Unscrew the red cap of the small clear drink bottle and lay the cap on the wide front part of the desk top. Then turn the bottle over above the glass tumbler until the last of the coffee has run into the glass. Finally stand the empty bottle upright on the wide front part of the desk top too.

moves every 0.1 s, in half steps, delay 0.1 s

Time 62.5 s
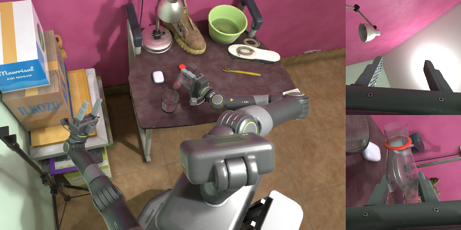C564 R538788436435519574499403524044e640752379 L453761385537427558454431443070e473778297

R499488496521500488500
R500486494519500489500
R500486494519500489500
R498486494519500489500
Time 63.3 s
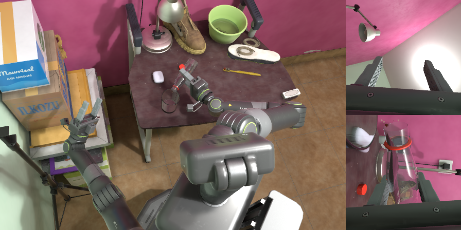C564 R537783435438508578481402495044e639758374 L453761385537427558454431443070e473778297

R500484494517500489500
R500484494517500489500
R498484494517500487500
R495484491520500486500
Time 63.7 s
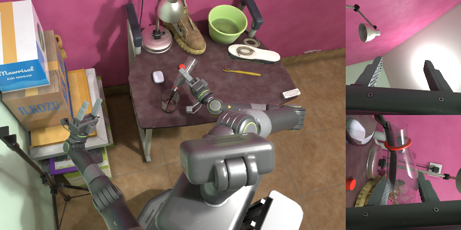C564 R537780434438503579473406482044e639759373 L453761385537427558454431443070e473778297

R493482486526500484500
R490478480531500480500
R487474477535500479500
R485474476538500477500
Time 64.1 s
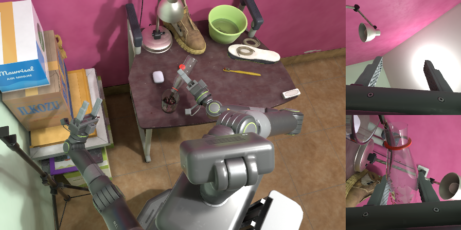C564 R535776431438495579460416463044e638765368 L453761385537427558454431443070e473778297

R484476474538500475500
R485476471538500475500
R486476473536498476500
R487478477531498480500
